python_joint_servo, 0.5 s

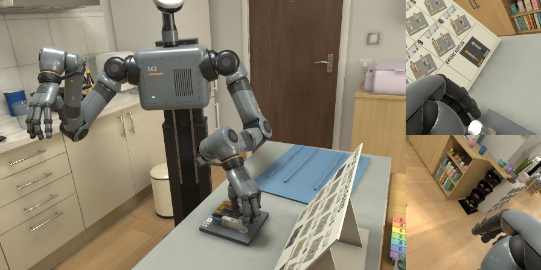R joints 19 38 9 138 41 -115 29, 480 -301 325, 0 1 -100, 100 0 0, 96, tips 17 -13 122, 29 106 123, 6 107 125, -18 107 121. L joints 14 25 -24 103 -4 -87 64, 578 252 68, 0 -1 -100, -82 -57 0, 31, tips 16 -23 124, 26 -70 125, 6 -71 125, -13 -41 67. Torso joints 706. Base. Camera 1338 241 596, -93 -10 -34, -8 99 -7
right.servo_j([0.338, 0.671, 0.152, 2.401, 0.715, -2.002, 0.503])
right.gripper.move(0.096)
right.move_thumb(0.017, -0.013, 0.122)
right.move_index(0.029, 0.106, 0.123)
right.move_middle(0.006, 0.107, 0.125)
right.move_ring(-0.018, 0.107, 0.121)
left.servo_j([0.236, 0.432, -0.425, 1.801, -0.078, -1.523, 1.123])
left.gripper.move(0.031)
left.move_thumb(0.016, -0.023, 0.124)
left.move_index(0.026, -0.070, 0.125)
left.move_middle(0.006, -0.071, 0.125)
left.move_ring(-0.013, -0.041, 0.067)
torso.move(0.706)
base.move(0.000, 0.000, 0.000)

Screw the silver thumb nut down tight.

right.servo_j([0.338, 0.670, 0.152, 2.405, 0.715, -2.004, 0.505])
left.servo_j([0.414, 0.184, -0.366, 1.494, -0.334, -1.892, 1.639])
left.move_thumb(0.017, -0.023, 0.124)
left.move_middle(0.006, -0.070, 0.125)
